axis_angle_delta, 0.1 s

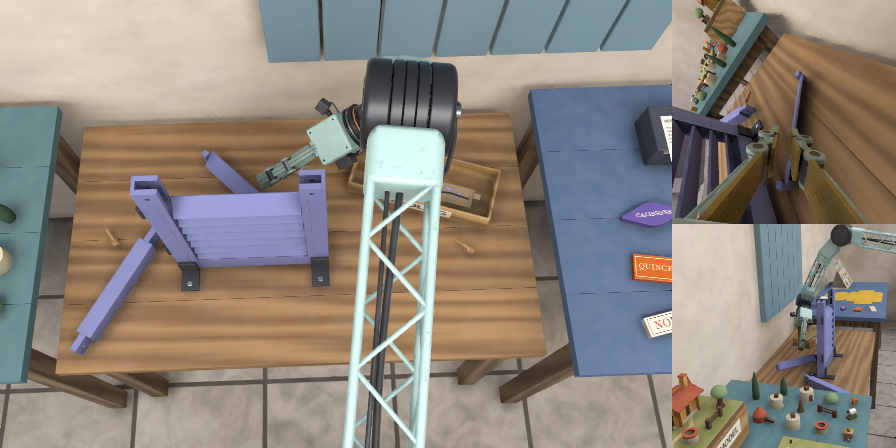R 877 -7 91, 0 80 -60, 43 -55 -72, 16. Camera 215 -14 1428, 36 -8 -93, -22 -98 0

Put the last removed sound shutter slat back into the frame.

position: 0.7 0.0 -1.5; rotation: -0.16 -0.22 -0.96 3.7
